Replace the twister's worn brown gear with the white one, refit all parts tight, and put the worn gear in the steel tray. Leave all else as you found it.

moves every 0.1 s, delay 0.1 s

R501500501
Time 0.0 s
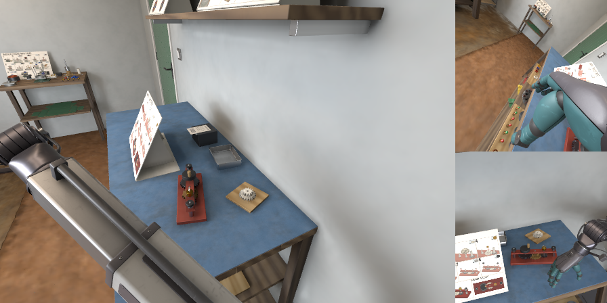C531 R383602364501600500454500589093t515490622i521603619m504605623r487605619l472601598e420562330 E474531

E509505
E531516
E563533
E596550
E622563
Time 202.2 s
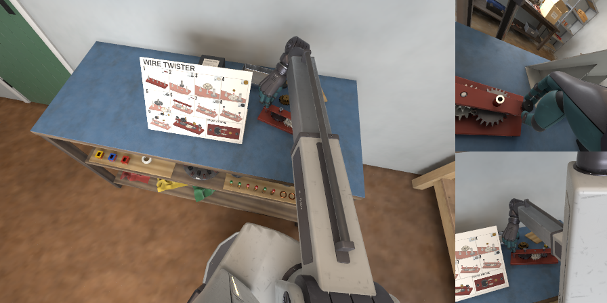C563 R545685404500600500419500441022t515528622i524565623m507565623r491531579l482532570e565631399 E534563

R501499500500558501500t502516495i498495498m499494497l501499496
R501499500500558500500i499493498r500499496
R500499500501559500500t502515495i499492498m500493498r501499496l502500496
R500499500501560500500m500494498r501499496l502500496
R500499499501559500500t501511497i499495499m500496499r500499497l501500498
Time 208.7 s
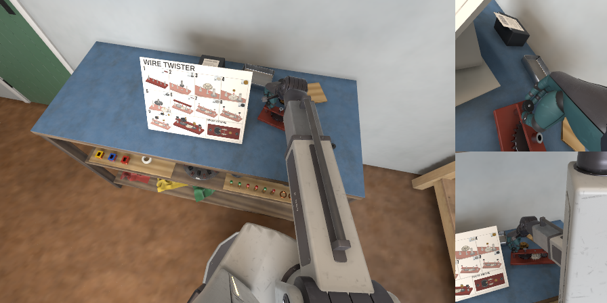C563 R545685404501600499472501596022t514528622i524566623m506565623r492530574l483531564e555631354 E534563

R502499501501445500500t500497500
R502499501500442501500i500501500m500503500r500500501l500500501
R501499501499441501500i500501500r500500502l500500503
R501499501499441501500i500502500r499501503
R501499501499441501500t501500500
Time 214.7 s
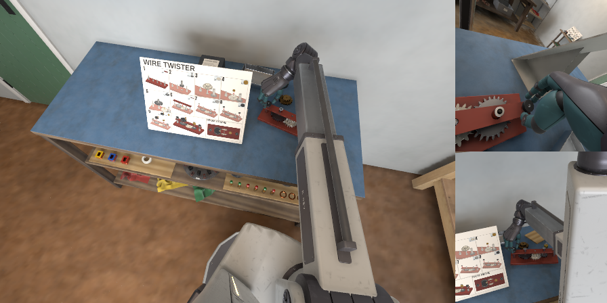C563 R545685404500600501411500454027t515526622i524567623m506569623r491532578l482532569e568631392 E534563

R500499500498478500500t500504500m500495500
Ri499502500m500495500
Rt500502499i499500500m500499499
Rt500507498i499497500m500498499r500499497l500500499
R501500500500513500500t500506498i500497500r500499496l501499496
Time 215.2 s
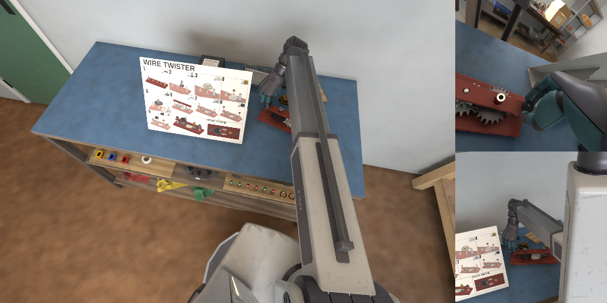C563 R545685404500600500429500430021t515529622i524565623m506564623r491532579l482532570e562632402 E534563

R501500500500536500500t500506498
R501500499500552500500t501507498i499497499m500497499r501499496l502499496
R501500499501558500500t502509498i499496499m500496499r500499496l502500496
R501499500501558500500t503510497i499496499m500496498r500499496l501500496
R501499500501558501500t503512496i499495499m500496498r500499496l501499496
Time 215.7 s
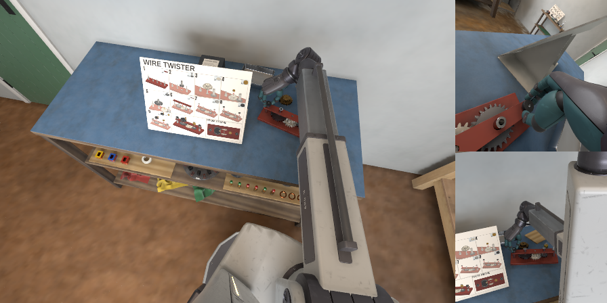C563 R545686404501600499400501502019t514530621i524564623m506564622r492530573l484531563e570632386 E534563

R501500499501559500500t503513496i499494499m499495498r500499496l500499496
R501500499501559500500r500499496
R500500499501557500500t501506498i499497499m500497499r500500499l500501500
R500500499501555499500t500499500i500500499m501500500r500501502l500501502
R500499500502545499500i500501500m501501500
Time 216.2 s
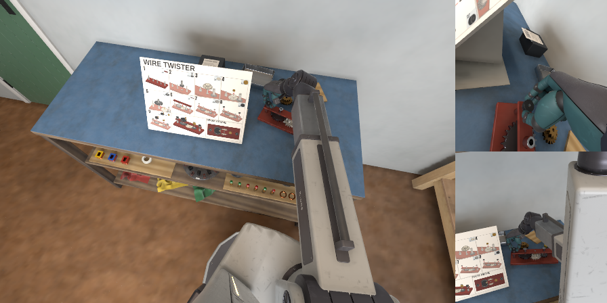C563 R545686404500600498455502589019t514530621i524564623m506564622r492529569l484531559e562631359 E534563

R500499500502524499500t501499500
R501499500501498499500t501499500i500501500m500501500
R502500500500472500500t501499500i500502500
R502500500500454500500t501497500i500503500m500503500
R501500501500445500500i500503500
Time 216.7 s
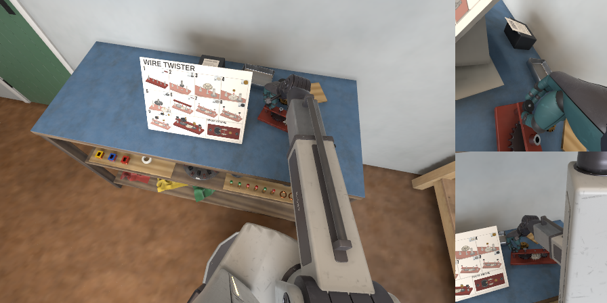C563 R545686404501600499458502591024t514528621i524566623m507566623r492530571l483531561e558631355 E534563

R501499501500443501500t500498500
R501499501500441502500i500502500m500502500r500500503l500500504
R502500500500441501500r500500504l499500506
R502500500499442501500m500502500r500501504l499501505
R501499501499441501500t500501500i500499500m500498500r500501504l499502507
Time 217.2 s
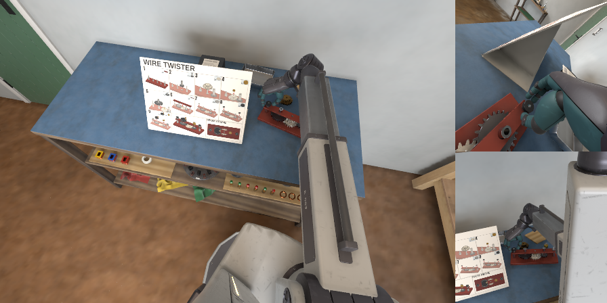C563 R545686404501600501400501505030t515525621i524570623m507570623r492530575l483531565e570631378 E534563

R501499501499441500500t500504500i500496500m500496500
R501499501498447500500
R501499501498469500500t500504500i500496500m500496500l500500501
R501499500499495500500t500503500i500496500m500496500
R501500499499525499500t500503500i500501500m500496500
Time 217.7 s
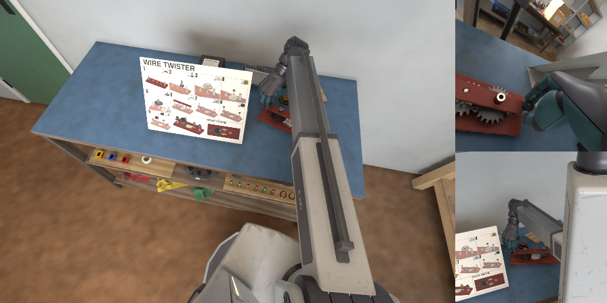C563 R545685404499600500428500431022t515529622i524566623m507565623r492531579l482532570e563632401 E534563

R501500500500547500500t501502500i500499500m500499500
R501500500500557500500t502508497i499496499m499497498r500499497l501500498
R501500499500559500500t503514495i499493498m499494497r500499496l501499496
R501499499501558501500t503515495i499493498r500499496l502499496
R501499499501559501500m500494498r500499496l501499496
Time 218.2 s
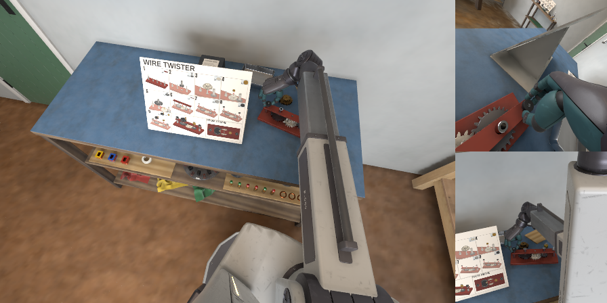C563 R545686404501600499401501515019t514530621i524564623m506563622r492530576l483532567e570632383 E534563

R500499499501559500500r500499496l501499496
R500499499501558499500t503510497i499495499m500496499r500499497l501500498
R500499499501556500500t501503499i500499500m500499500r500500501l500500501
R500499499501552500500t500499500i500501500m500501500r500501503
R500499500502533499500l500500503
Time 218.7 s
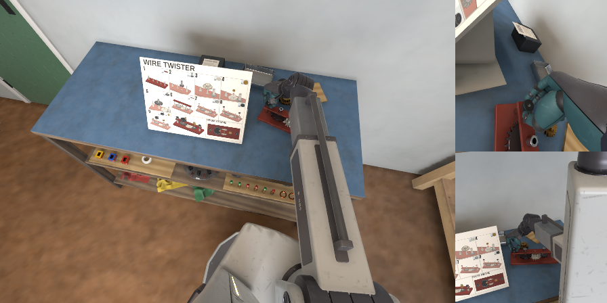C563 R545686404500600498465502594020t513530621i524565623m506564623r492529573l483531564e560631357 E534563

R500499500502510499500t501499500i500501500m500501499
R501500500500482500500t501499500i500501500
R501500500500460500500t501498500i500503500m500502500
R501499501500448500500i500502500m500502500
R501499501500443500500i500501500
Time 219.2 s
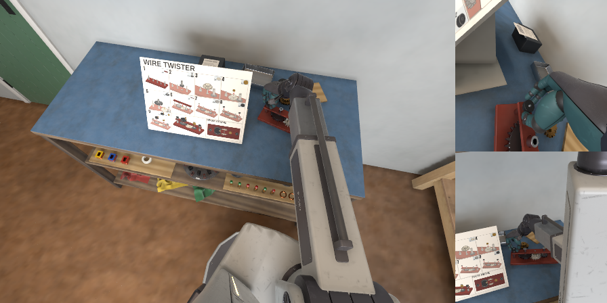C563 R545686404501600499448501585025t514527621i524567623m506566622r492530576l483531566e560631357 E534563

R502499501500441501500m500502500l500501501
R502500500500440502500t501499500i500501500m500502500r500500501l499501502
R502500500499441501500i500502500r500501501
R501499501499442501500t501500501m500501501r499501502l499501504
R501499501499442501500t501504501i500498501m500497501
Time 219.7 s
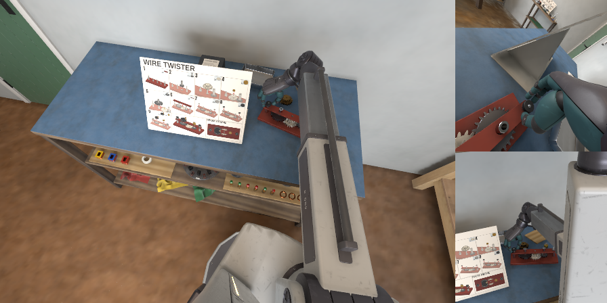C563 R545686404501600501400501492028t514526621i524569623m506569622r492531577l482532568e570631382 E534563

R501499501499442500500i500494500
R501499501498459500500t500506500i500496500m500495500
R501499500498482500500t500501500i500495500m500494500
Rt500505498i499496499m500498499r500500499l501500500
Rt501511496i499493499m500496498r501499496l501500497
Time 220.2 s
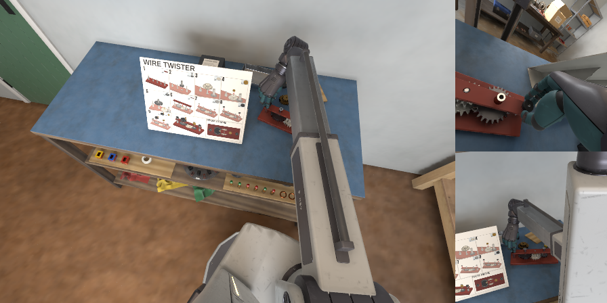C563 R545685404499600500429499430021t515529623i524565623m506564623r491531579l482532570e563632401 E534563

Rt502517494i498492498m500494497l502499496
Rr500499496
R500499500500507500500i499492498m500493497r500499496l501499496
R500500500500529500500r500499496l501499496
R501500500500549500500r500499496
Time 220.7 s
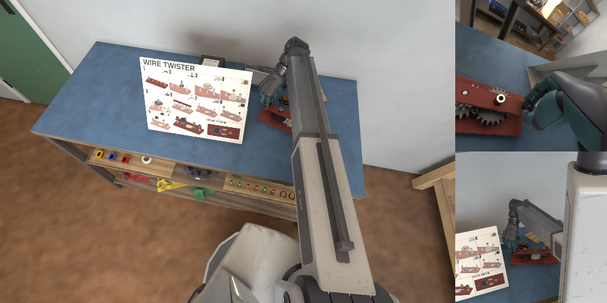C563 R545686404500600499422499437018t515530622i524564623m506564622r492530574l483531565e563632401 E534563

R501499499500557500500m499494498r500499496l501500496
R501499499501559500500r500499496
R501499500501559500500
R500500500501558500500m500494498r500499496l500500497
R500500500501559500500
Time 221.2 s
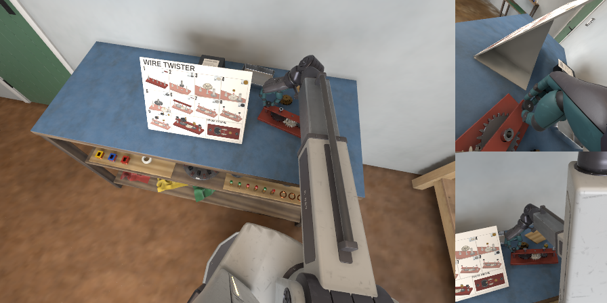C563 R545686404501600498407501538018t515530622i524563623m506563622r492529569l484531560e570631376 E534563

R501500499501558500500t501511497i499495499m500497499r500500498l500500499
R501500499501556499500t500503499i500499500m500499500r500500501l500500502
R500499500501550499500t501500500i500501500m499500500r500501502
R500499500502531499500t501499500m500500499
R501500500502507499500t501499500i500501500m500501500
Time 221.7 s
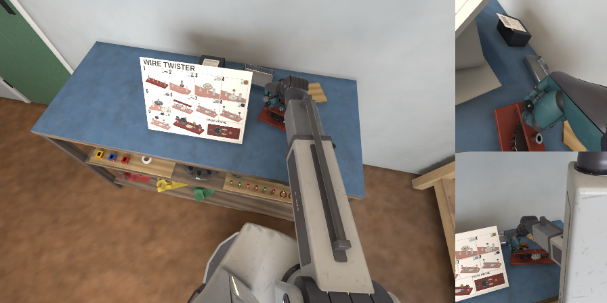C563 R545685404500600498481502598021t514529622i525564623m505565623r492529568l483530559e556631355 E534563

R501500500501479499500i500502500
R502500500500458500500t501497500i500504500m500504500
R502500501500448500500t501496500i500504500m500504500
R501499501500443501500t500497500
R501499501500441501500i500502500r500501503l500501505
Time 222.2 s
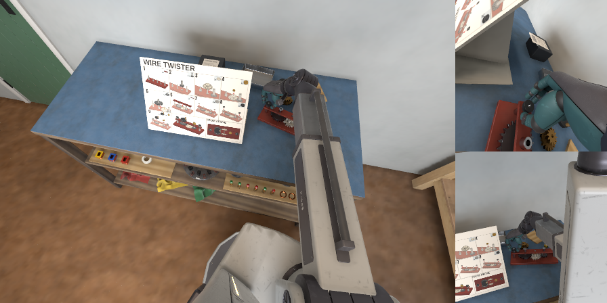C563 R545686404502600500429501571029t515525622i525568623m506569623r492529569l483530560e563631361 E534563

R502499501500441501500r500500505
R502500501499441501500i499501500m501501500r499500505
R502500500498441501500t500502500i499499500m501499500r499502506l499501508
R501499500499441500500t500506500i499495500m500496500l499501507
R501499501499443500500m500495500
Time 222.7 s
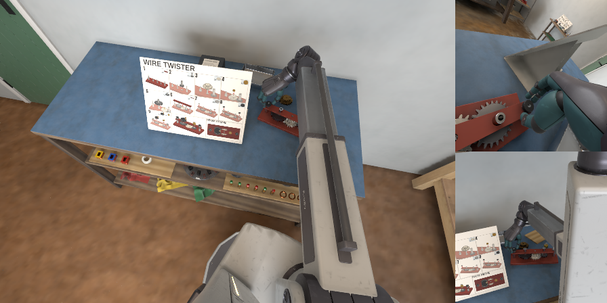C563 R545686404500600501405500469029t515526622i524569623m506569623r491530576l482531567e570632388 E534563

R501499501498460500500t500505500i500495500m500495500
Rt500500499i500495500m500495500
R501499500499516500500t500504498i500497499m500499499
R501500500500543500500t501510497i499495499m500497499r500499496l501500498
R502500499500556500500t502516495i499493498m500494497l502499496
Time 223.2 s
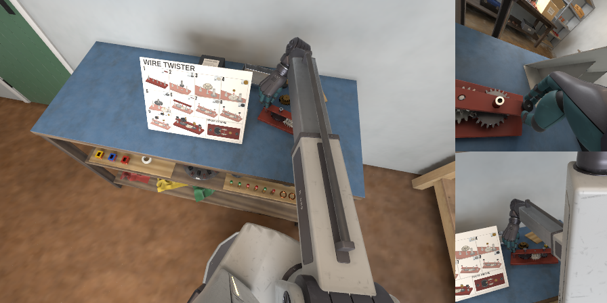C563 R545685404500600500416500446021t515529622i524565623m506565623r491532578l482532570e564632400 E534563

R501499499500558500500r500499496
R501499500500559500500t503516495i499492498m500493497r500499496l502499496
R500499499501559501500t504515495r500499496l501499496
R500499499501558500500m499494498r500499496l501499496
R500499499501559500500t504513496i498494499m499495499
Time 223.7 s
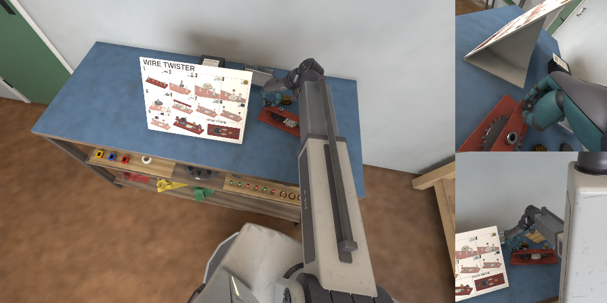C563 R545686404501600499413501549018t514530622i524564623m507563622r491530573l483530563e570631373 E534563

R500499499501558500500t501506499i499498500m500498500r500500499l501500500
R501499500501554499500t499500500i500501500m501500500r500501502l500501502
R501499500502539499500t500499500m501500499
R500499500502517499500t501499500i500501500m500500499
R500500500501491500500t501499500i500501500m500501500l500500501
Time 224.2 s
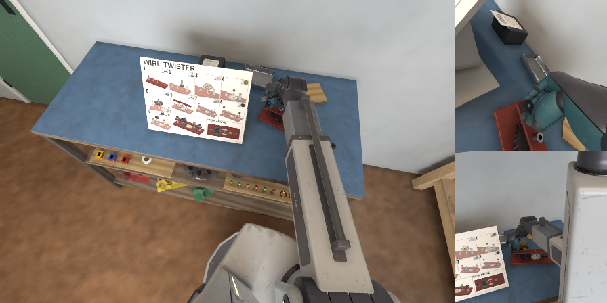C563 R545685404500600499483501599022t513529622i524565623m507565623r492531573l483531564e555631354 E534563

R501500500500466500500t501498500i500503500m500502500
R502500500500450500500t500496500i500504500m500504500
R502499501500444501500t500497500
R502499501500441501500r500500501l500500502
R501499501500442501500t501499500i500501500m500501500r500500502
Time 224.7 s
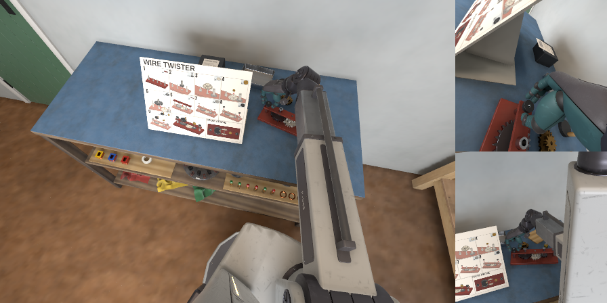C563 R545685404501600500420501561029t513525622i524569623m507569622r492531574l483531564e566631364 E534563

R501500501500441501500i500501500r500500502l500500503
R501500501499441501500t501500500m500501500r500500502
R502499501498441501500t501504500i500496500m500498500r500501502l499502505
R501499500499442500500t501505500i500494500m500496500
R501499500499453500500t501505500i500494500
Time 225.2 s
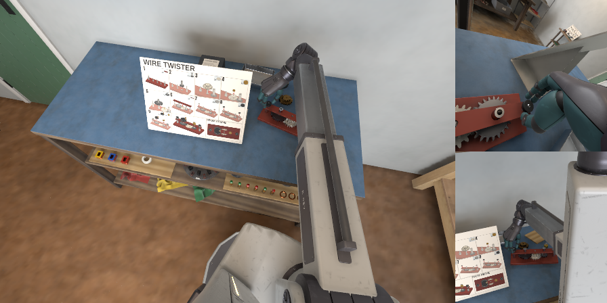C563 R545686404500600501410500456027t515526622i524568623m507569622r492531577l482531569e568632392 E534563

R501499501498475500500t500504500i500494499m500496500
R501499501t500499500i500494499m500496500
Ri499499500m500496500
Rt500505499i499497500m499499500l501500500
R501500500500511500500t501512497i498494499m499497498r500499496l501500497
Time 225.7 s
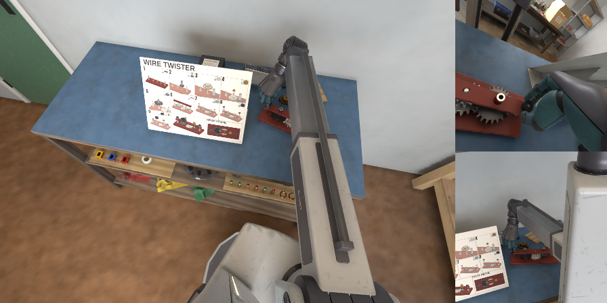C563 R545685404500600500429500430022t515528622i524564623m507564623r492532578l482532570e562632402 E534563

R501500500500534500500t501512497l502499496
R501500500500552500500m500496498r500499496
R501499500500558500500t502511497i499494499r500499496l502500496
R501499500501558501500t502512496i499493498m500495498r500499496l501499496
R501500500501559501500t503514495i499492498r500499496l501499496
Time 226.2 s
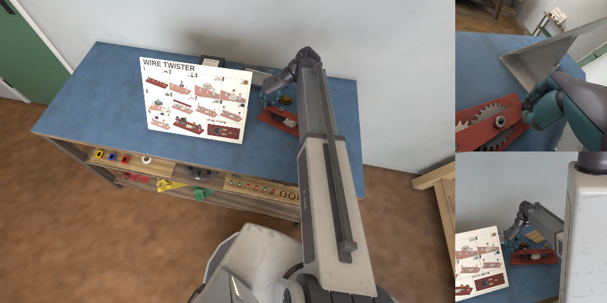C563 R545686404501600499400501500019t514530622i524563623m506564622r492530573l483531565e570631387 E534563

R501500500501558500500t503515495r500499496l501499496
R501500500501558499500t505515495m500495498r500499496l501500496
R501500500501557499500r500499496
R500499499501556499500t509515495r500499496l500500498
R500499499502548499500r500500496l500501498
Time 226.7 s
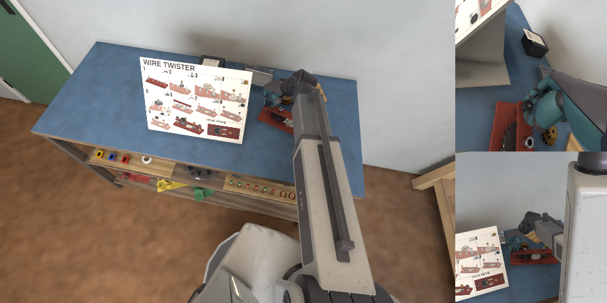C563 R545686404500600497453502588017t510531621i525563623m506564622r492529568l483530559e563631360 E534563

R501499500503526499500
R501499501502508499500t510514495i497493498m499493497r500500497
hold
hold
R502499501500500500500t507510497i499495499m500496499
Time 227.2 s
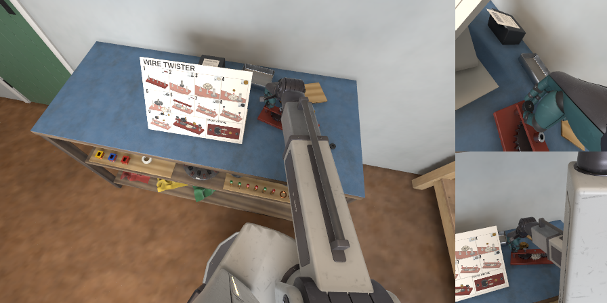C563 R545686404500600500485500599018t511530621i524562623m506564622r492529564l483531557e553631353 E534563

Rt501503500i500499500m500499500r500501500
Rt499500500i501500500m500501500r500500501
Rt500499500i500501500m500501500
Ri500501500m500501500
Rt501500500i500501500m500502500r500500499
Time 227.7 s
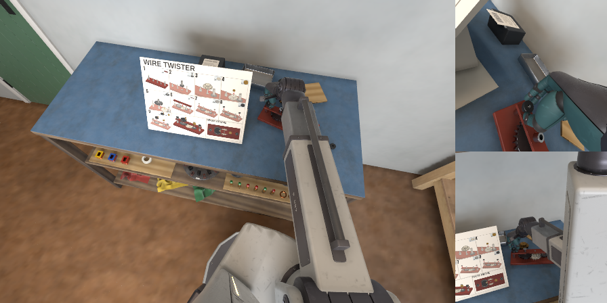C563 R545685404500600500485500599021t510528622i525564623m506566622r492529565l483531557e554631353 E534563

Rt501497500i500504500m500504500r500500499
Rt503494500i499507500m500506500r500500503l500499504
Rt504494500r499501506l500500505
R501498500t503497500i499504500l499501509
R501488500m500501501l500500505
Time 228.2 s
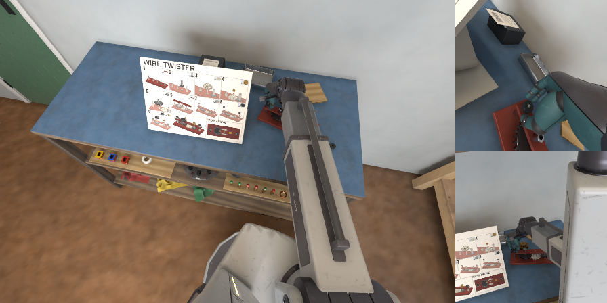C563 R545685404501600500485500599034t514522622i524570623m506572622r492529569l483531561e553631353 E534563

R502480499500501500500t501501500i500501500r500501503l500500506
R504485497500502500500r500501503l500500505
R509494495500505500500r500501503l500502506
R523499487499513500500r499501503l500502504
R536500478499521500500r499500502
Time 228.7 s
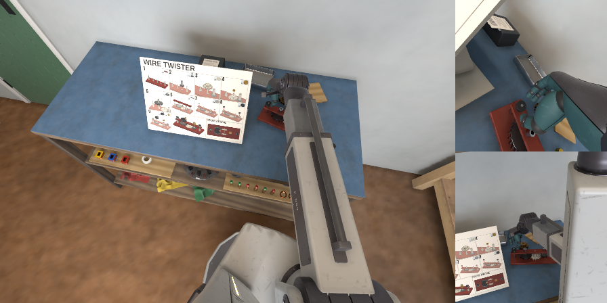C563 R548679403501600500491500600034t515523622i524572623m506572623r492531576l482532569e554626351 E534563

R541500473500525500500r500500502
R542500472500526500500r500500501
R543501473500525500500
R543501473500526499500
R543501473499526499500
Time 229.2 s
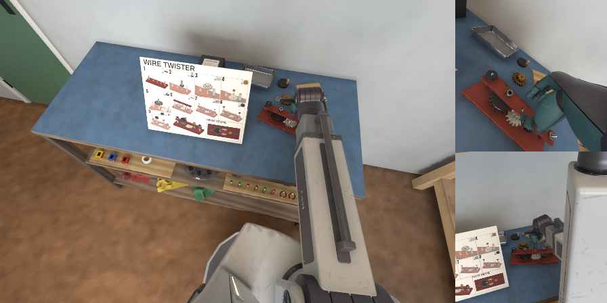C563 R570679388499600500537501593034t515523622i524572623m506572623r491531578l481532571e561626338 E534563

R543502473499526499500
R544503473499526499500
R543505473499526499500
R541514474499525499500
R538523476499523499500
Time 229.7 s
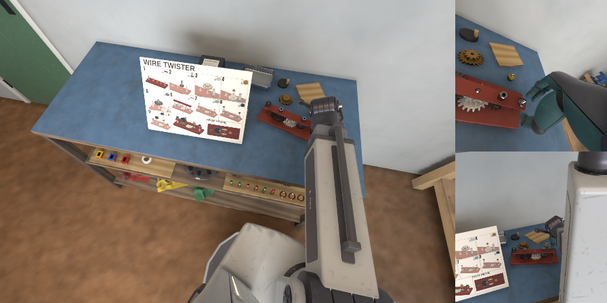C563 R593681374499600499576501565034t515523622i524572623m506572623r491531578l481532571e570626330 E534563

R537526477499522499500
R535525478500521499500
R530521481500518499500
R524517486499514500500
R514510492499508500500
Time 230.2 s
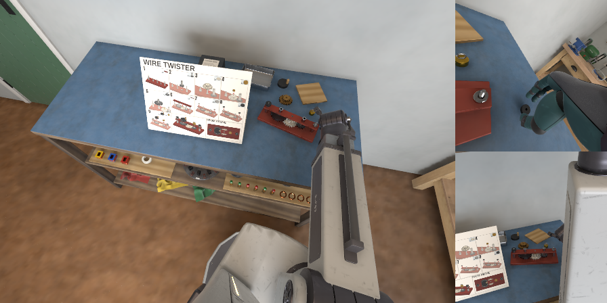C563 R610694363500600500595500532034t515523622i524572623m506572623r491531578l481532571e579636327 E534563

hold
hold
hold
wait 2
R501501500
hold
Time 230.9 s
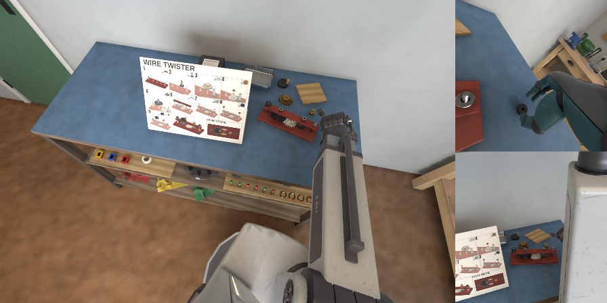C563 R612695361500600499596500528034t515523622i524572623m506572623r491531578l481532571e581638327 E534563

hold
hold
R501508500
R500515500t500501500i500499500m500497500
R500515500t500505500i500496500m500494500
R501511500
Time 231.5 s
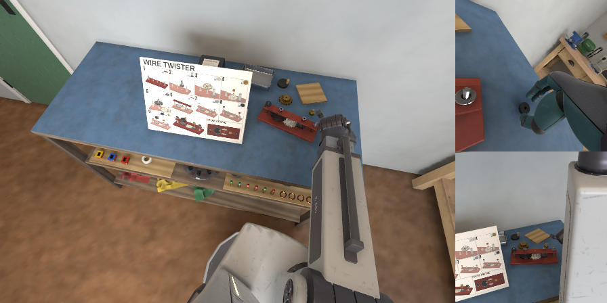C563 R612699361500600499596500528033t515523622i524572623m506572623r491531578l481532571e581641327 E534563

R501506500t500504500i500496500m500494500
Rt500504500i500496500m500494500
Rt500504500i500496500m500494500
Rt500499500i500495500m500499500
Ri500495500
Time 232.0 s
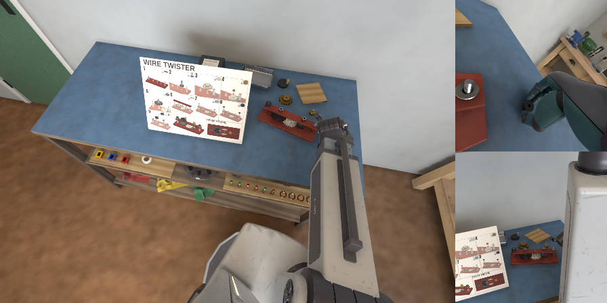C563 R612701361500600499596500528022t515528622i524565623m506565624r491531578l481532571e581644328 E534563

Rt500504499i500499500m500496499
Rt501511498i499499500m500493498r500499498l501500499
Rt502517495i499496499m500491497r500499496l502499496
R501500500t502517494i499494498m500491496
R501497500i499492498m499490496r500499496l502499496
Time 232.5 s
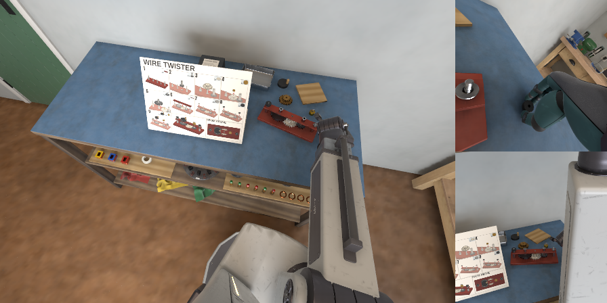C563 R612701361500600499596500528019t516529622i524564623m506563624r491531577l482532569e581644328 E534563

R501493501500498500500t500515495r500499496l502499496
R499491502500490500500r500499496l501499496
R497491504500480500500r500499496l501499496
R495491506500471501500r500499496l501500496
R494491507500465501500r500499496
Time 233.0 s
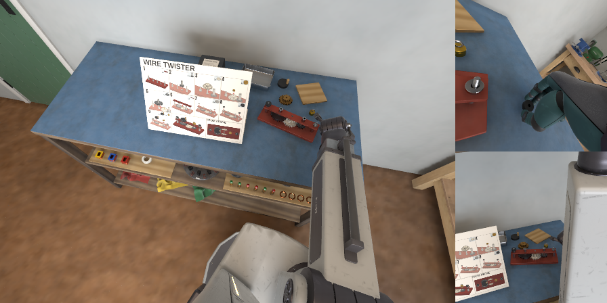C563 R611698362500600499590500543018t516530622i524564623m506563623r492529572l483530562e581641325 E534563

R493490507501462500500r500499496l500500498
R493489507501461500500r500499496l500500498
R494489507501461501500
R494489508501461501500t499515495r500500497l500501499
R493489508501461501500
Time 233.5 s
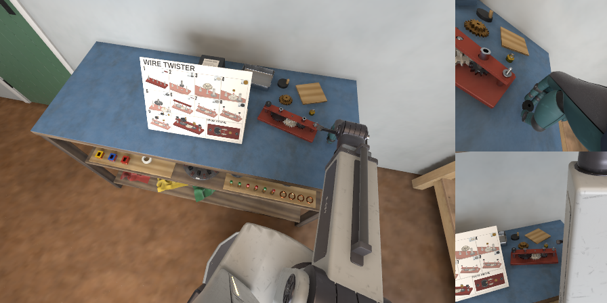C563 R607693366501600498542501591018t516530622i524563623m506563623r492528567l483530558e590636318 E534563

R493489508500461501500
R493489508500461501500r500501497
R493489508501460502500
R493490508501461502500
R493490508500461501500
